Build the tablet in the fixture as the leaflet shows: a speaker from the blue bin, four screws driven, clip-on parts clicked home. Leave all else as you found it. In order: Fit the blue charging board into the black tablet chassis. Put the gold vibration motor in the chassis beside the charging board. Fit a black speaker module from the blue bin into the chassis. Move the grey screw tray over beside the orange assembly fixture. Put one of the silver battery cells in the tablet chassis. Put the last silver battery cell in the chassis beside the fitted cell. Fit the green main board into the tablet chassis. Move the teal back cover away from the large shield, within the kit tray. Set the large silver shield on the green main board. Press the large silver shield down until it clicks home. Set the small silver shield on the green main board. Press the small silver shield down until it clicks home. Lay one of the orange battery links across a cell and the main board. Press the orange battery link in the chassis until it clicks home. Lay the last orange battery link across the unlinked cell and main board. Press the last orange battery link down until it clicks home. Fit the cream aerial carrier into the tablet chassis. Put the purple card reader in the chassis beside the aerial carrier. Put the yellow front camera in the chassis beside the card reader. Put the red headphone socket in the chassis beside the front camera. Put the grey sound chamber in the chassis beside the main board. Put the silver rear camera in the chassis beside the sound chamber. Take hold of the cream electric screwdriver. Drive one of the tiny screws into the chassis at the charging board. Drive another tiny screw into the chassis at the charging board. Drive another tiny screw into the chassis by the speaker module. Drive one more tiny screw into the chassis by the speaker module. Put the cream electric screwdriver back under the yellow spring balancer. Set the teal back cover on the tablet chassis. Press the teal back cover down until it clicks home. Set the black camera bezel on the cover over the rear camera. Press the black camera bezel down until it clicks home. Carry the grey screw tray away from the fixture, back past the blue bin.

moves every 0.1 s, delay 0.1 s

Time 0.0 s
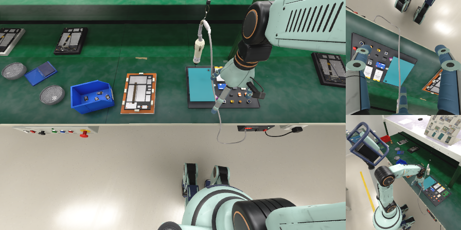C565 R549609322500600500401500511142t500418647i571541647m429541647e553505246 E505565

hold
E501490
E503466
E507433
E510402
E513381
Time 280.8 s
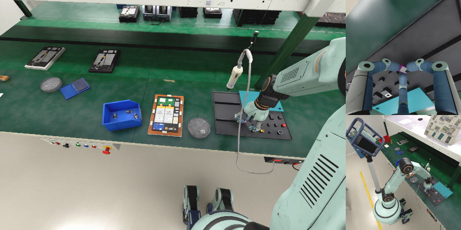C558 R591653334500600500468500595018t500483632i514508632m485508633e568525282 E505558

R512479498500502500500
R511470482500509500500
R506465464500517500500
R501462455500521500500
R497462453500523500500
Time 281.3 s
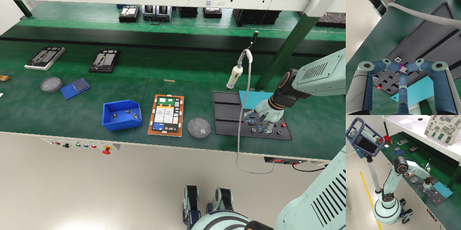C558 R594639324500600501485499599018t500483632i514508632m485508632e566518271 E505558

R493462454499524500500
R486463457499525501500m505499497
R470469468499525501500
R454478481499524501500
R445488496499524501500
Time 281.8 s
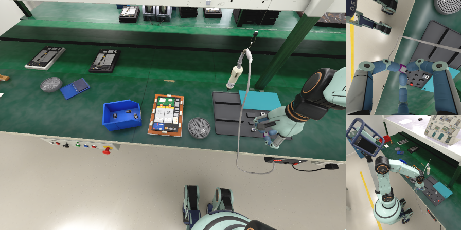C558 R584620304500600501530499595018t500483632i515508632m485508632e553506243 E505558

R441495507499524501500
R439499513499524501500
R438501515499525501500
R441504517500525502500
R442508521500524502500
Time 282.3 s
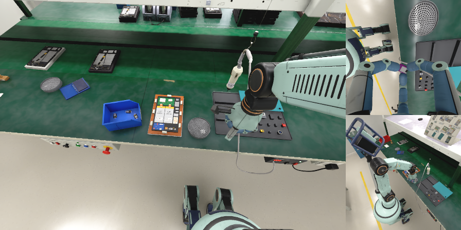C558 R553618309501600500569499572018t500483632i515508632m485508632e553505237 E505558

R446514526500524502500
R450520532500525502500
R456525537500525502500
R461528539501524501500
R463530540501524501500
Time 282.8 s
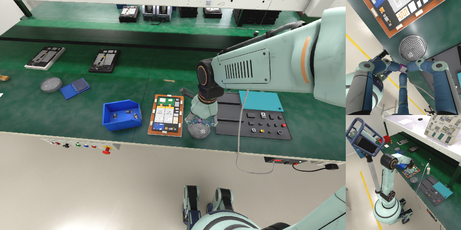C558 R527628325501600499594500534018t500483632i515508632m485508632e549510258 E505558

R464531541501524501500
R465531540501524501500
R466532538501524501500
R475532528501519501500
R485530517501512501500
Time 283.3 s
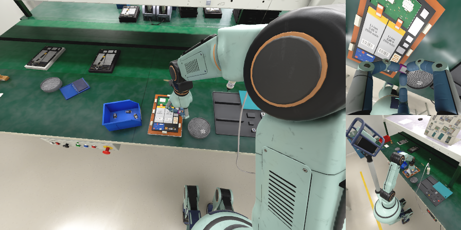C558 R510644346500600499600500490018t500483632i515508632m485508632e537525283 E505558

R493522507501506501500
R497515502
R499508500
hold
hold
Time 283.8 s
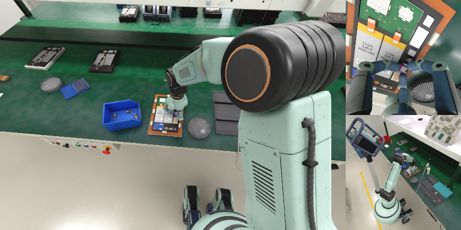C558 R507653349500600500598500482018t500483632i515508632m485508632e534533290 E505558

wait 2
R500501501
R500502501
R500502500
R500502500
hold
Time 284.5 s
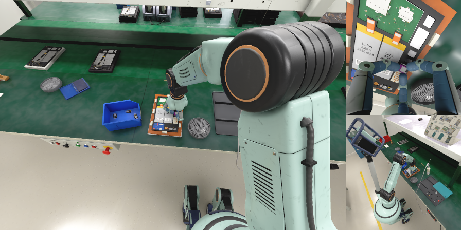C558 R507654349500600500598501482018t500483632i515508632m485508632e534533290 E505558

R500501500
R500501500
R500502500
R500502500
Rm504499498
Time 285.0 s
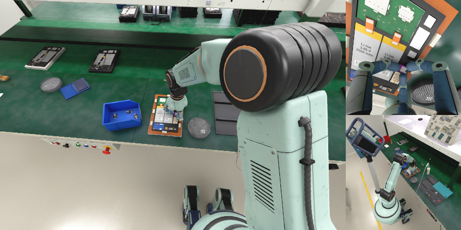C558 R507655350500600500598500482018t500483632i515508632m485508632e533533291 E505558

R500501500
hold
hold
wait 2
R499500499
hold
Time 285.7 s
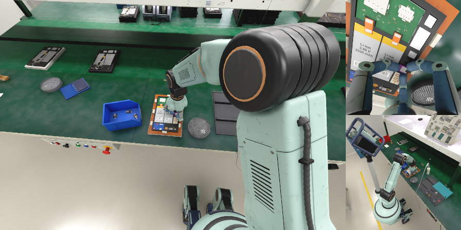C558 R507655350500600500598501482018t500483632i515508632m485508632e533534291 E505558

hold
Ri497498498m503500498
Rt500501500i499499500m501500500
Rt500499500i501501500m499501500
Rt500496500i503502500m497502500
Rt500495500i504502500m496502500
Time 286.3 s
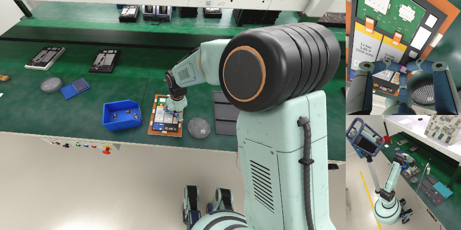C558 R507655349500600500598500482018t500483632i515508633m485508632e533534291 E505558

Ri503502500
Ri502502500m498501500
Rm499501500
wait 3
R500498500
R500497500
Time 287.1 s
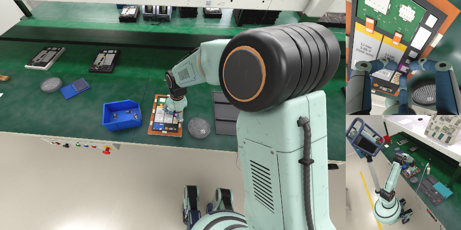C558 R507655349500600500598500482028t500478632i519511632m481511632e533534291 E505558

R500495500
R500493500
R500490500
R500490500
R500493500
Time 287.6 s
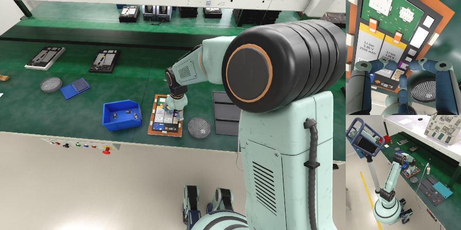C558 R507652349500600500598500482028t500478632i519511633m481511632e534532289 E505558

hold
hold
hold
hold
R505488494500502500500
R512476487500505500500
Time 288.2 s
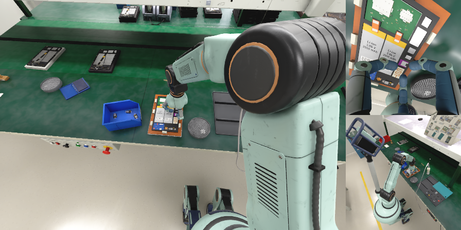C558 R507649349500600500598500482028t500478632i519511633m481511632e534531289 E505558

R524472475500511500500
R535474465500516500500
R540475460500518500500
R542474457499519499500
R542475457499518499500
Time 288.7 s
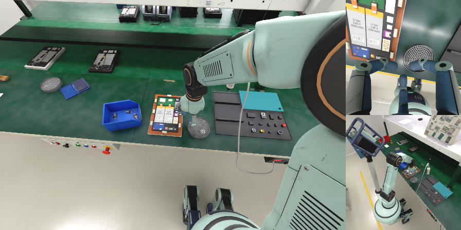C558 R523635332499600501591501458028t500478632i519511633m481511632e544517272 E505558

R541476458499518500500
R542476459499519500500
R545477459499519499500
R548481462498518499500
R552485467498518499500
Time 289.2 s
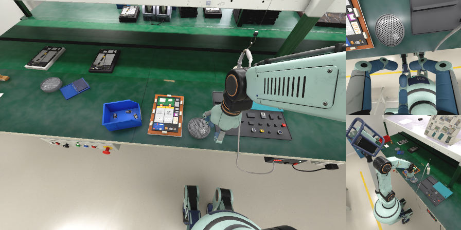C558 R546622309499600502571502429028t500478632i519511633m481511632e553506243 E505558

R557490473499518499500
R561495478499519499500
R563501484499519499500
R562506492499518499500
R559515506499519499500
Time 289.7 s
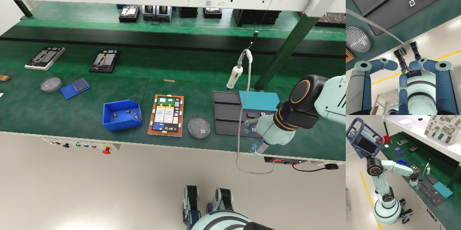C558 R577619296498600501542502409028t500478632i519511633m481511632e549505231 E505558

R552525520499518498500
R543532533499518498500
R534537541499519499500
R528538545500518499500
R526538545501518499500
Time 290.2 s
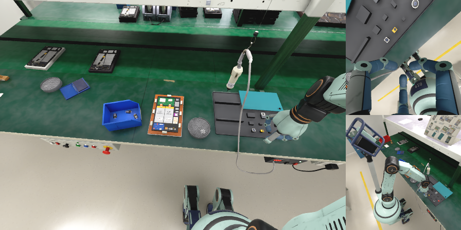C558 R600634310499600500509500400028t500478632i519511633m481511632e562510257 E505558

R521534536501515499500
R514529524501511499500
R507523513501506499500
R503515505
R501508501
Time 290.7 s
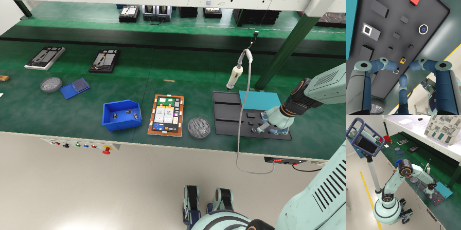C558 R609649324499600500488500401028t500478632i519511633m481511632e574522276 E505558

hold
hold
hold
hold
R500505500t500505500i496497500m504498500
R500509499
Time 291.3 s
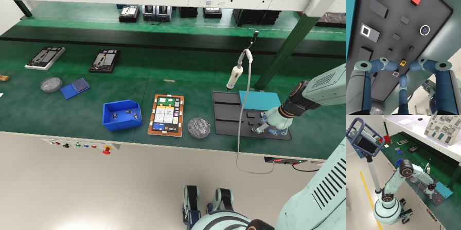C558 R609651324500600501488501401028t500478632i519511633m481511632e574523277 E505558

R500509499t500502501i498499500m502499500
R500507499t500501499i497499498m503499498
R500506500t500501500i499499500m502499500
R500505500t500501499i497498499m502499499
R500504500t500502499i496498498m504498498
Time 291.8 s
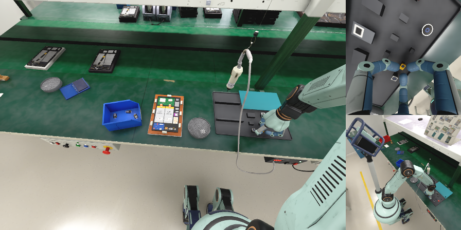C558 R609655324500600500488500401018t500483632i515508632m486509632e576525279 E505558

R500504500t500501500i499500500m501499500
Rt500502500i498499499m503498499
Rt500499501i502501502m498501502
Rt500504501i497498501m502499501
Rm503499502
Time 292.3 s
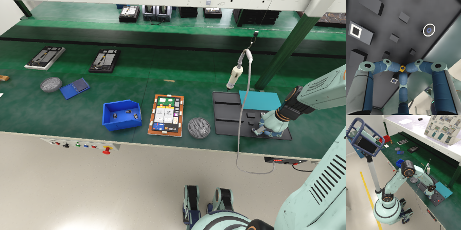C558 R609656324500600500488500401014t500484632i513507632m487507631e576526280 E505558

Rt500504501m503498501
Rt500500499i499499499m501499499
Rt500502498i497498497m503498497
Rt500503497i496497496m504498496
Rt500502498i498499498m502499498
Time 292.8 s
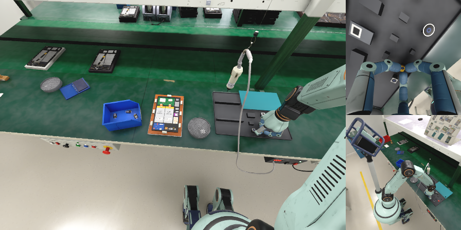C558 R609656324500600500488500401010t500486632i511506632m489506632e576526280 E505558

Rt500502499
hold
Ri498498499m501499499
hold
hold
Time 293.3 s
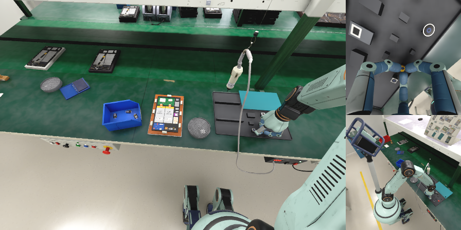C558 R609656324500600500488500401010t500487632i511507632m489507631e576526280 E505558

hold
R500499500
R500498500
R500498500m501498499
R500497500
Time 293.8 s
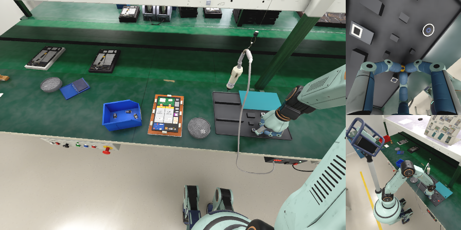C558 R609656323500600500488500401010t500487632i511506632m489506631e576526280 E505558

R500495500i497498498
R500493500
R501492500m502499499
R501490500t500502498
R500490500i497497498
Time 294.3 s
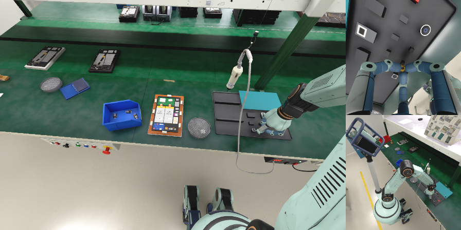C558 R609652323500600501488501401010t500487632i511507632m489506631e575524278 E505558

R499494500
hold
R500500500t500503499
hold
hold
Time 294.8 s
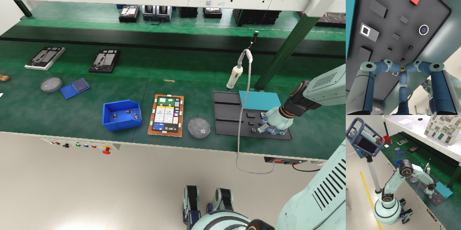C558 R609650323500600501488500401010t500487632i511506632m489506632e574523277 E505558

R497489496500492500500t500503498i497497497
R494479490500482500500
R490478483500472500500
R487482478500464500500
R485485475500460500500
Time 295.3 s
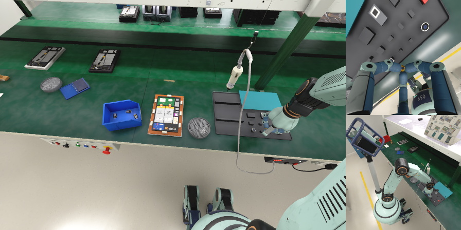C558 R605642318500600501520501402010t500487632i511506632m489506632e571518271 E505558

R485486474499459500500
R485487474499460499500
R484487475500460500500
R483487475500459500500
R481487477499460500500
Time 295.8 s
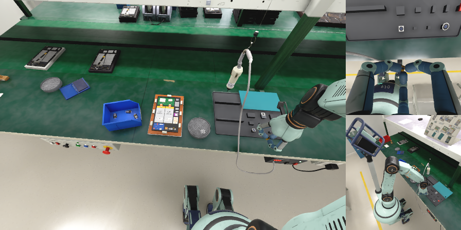C558 R597635304500600501583500444010t500487632i511506632m489506632e562510257 E505558

R478488480499460500500
R475490484499460500500
R472492489499460500500
R469493493500460500500
R468495498500461501500
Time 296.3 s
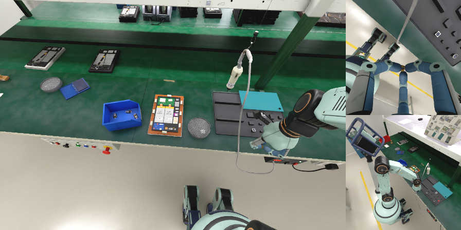C558 R583629296501600500598499517010t500487632i511506632m489506632e553506242 E505558

R468497503499460501500
R468499507499460500500
R467500509500460501500
R468501510500460501500
R469501511500460501500
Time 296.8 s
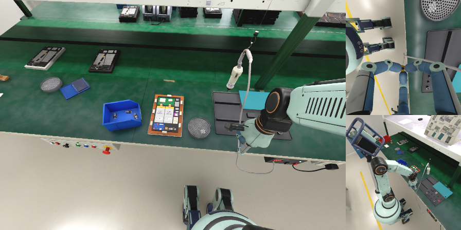C558 R565628298501600500560500580010t500487632i511506632m489506632e552505237 E505558

R469502513500459501500
R470503514500461501500
R471504516500461500500
R472505518501460501500
R475506520500460501500
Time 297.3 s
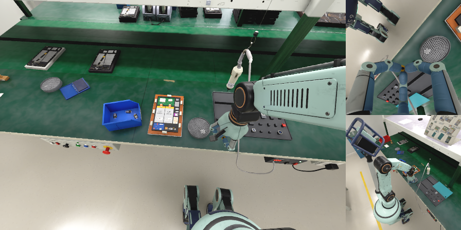C558 R549630307501600500487500599010t500487632i511506632m489506632e553506244 E505558

R476506521500460500500
R477507522501460500500
R478508524501460501500
R479508525500460501500
R480508524500460500500
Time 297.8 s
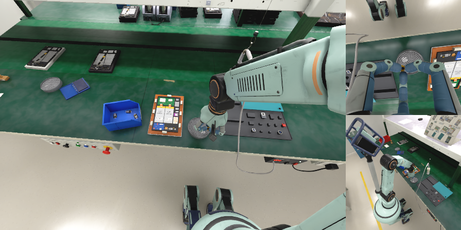C558 R537634319500600500422500563010t500487632i511506632m489506632e551510257 E505558

R480508524501459500500
R479508524501460500500
R479509524501460500500
R479509524500459500500
R480508524500460500500
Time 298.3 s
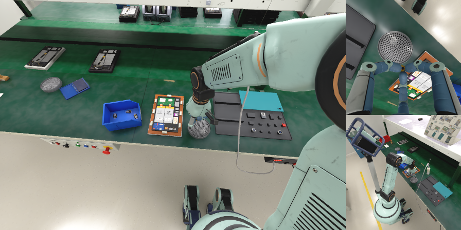C558 R526638332500600500400500492010t500487632i511506632m489506632e546516270 E505558

R479508524501460501500
R479509524501459501500
R480509524501460500500
R479509524501459500500
R481511523501460500500
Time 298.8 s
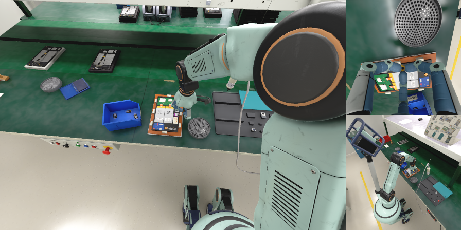C558 R515643346500600500434500425010t500487632i511506632m489506632e540524282 E505558

R485516519501465500500
R489521513501472500500
R494519507500484500500
R498513502
R500507500
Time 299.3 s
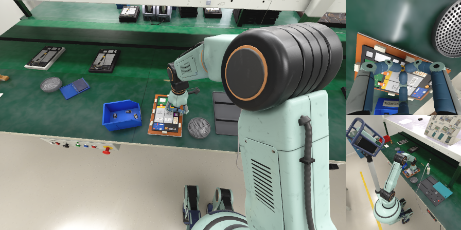C558 R509652353500600499477499403010t500487632i511506632m489506632e534534291 E505558

Ri498496498m502500500
R500500500
hold
hold
R499502500501501500500i498498499m499500500
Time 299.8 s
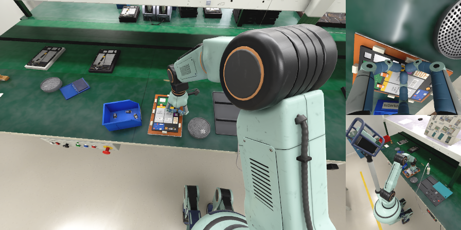C558 R509653354500600500477500403009t500487632i511506632m490507632e534535292 E505558

R499503500
R500504500
R500504500t500502499m501499499
R500503500
R500503500i499498499
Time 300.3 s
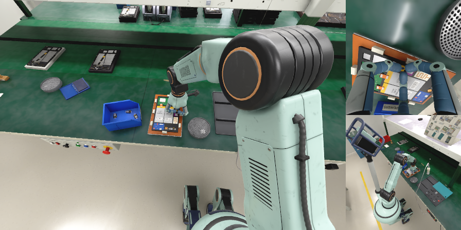C558 R509654354500600501476501403010t500487632i511506632m489506632e534535293 E505558

R500504500m500500499
hold
Rt500502498m501499499
R500503500t500503498i498498500m503498499
hold
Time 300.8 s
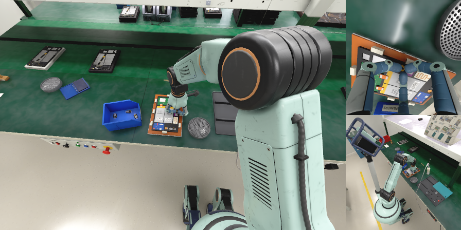C558 R509655354500600501476501403009t500487632i510506630m489507631e533535293 E505558

Rm503498498
hold
hold
R499503499
hold
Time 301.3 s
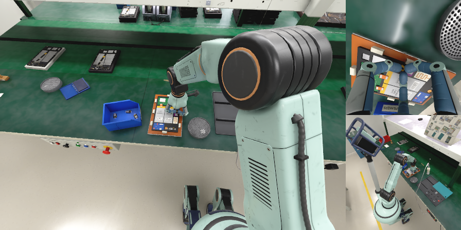C558 R509655354500600501476501403009t500487632i510505630m489506632e533535293 E505558

R500503499
Ri499499500
Rt500501499m501500499
Rt500499500i501501500m499501500
Rt500497500i503502500m497502500
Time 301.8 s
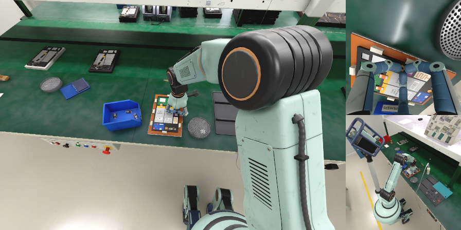C558 R509655353500600501476501403009t500487632i510505630m489506631e533535293 E505558

Rt500497500
hold
Ri503502502
Ri504502503
hold
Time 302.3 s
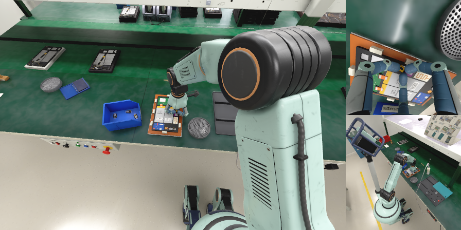C558 R509655353500600501476501403013t500484632i511506629m486508631e533535293 E505558

Ri505503503
Ri505503504
Ri506503504
hold
R501499499i506503505
R501498499i507503505
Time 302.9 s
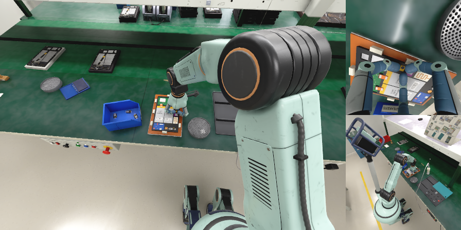C558 R509655353500600501476501403014t500484632i511506629m486508631e533535293 E505558

R501496500i507503505
R500494500
R500491500
R500489500i498499499
R500493500t500499501i497499498m499500501
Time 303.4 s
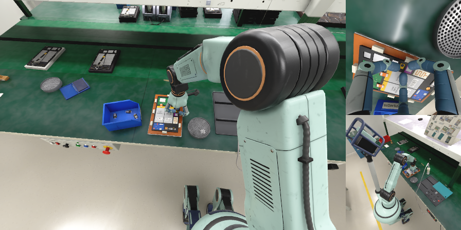C558 R509652353500600501476501403019t500484632i518509634m486508631e534534291 E505558

Rm499501501
R500500500
hold
hold
R504489493500502500500t500494500i505503500m494503500
R510478484500505501500
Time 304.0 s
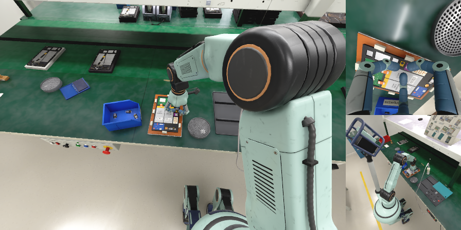C558 R509650353500600501476501403019t500483633i515509632m485509632e534533290 E505558

R519475469500509501500
R527479457499513500500
R531480450499515500500
R532481448499515500500
R533482448499514499500
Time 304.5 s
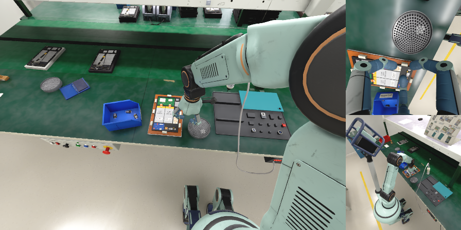C558 R521638332499600501456501410031t500477633i520511632m480512632e543518274 E505558

R534482449499515499500
R538483452499515500500
R544486457499515500500
R551491466499515499500
R557494474498515499500
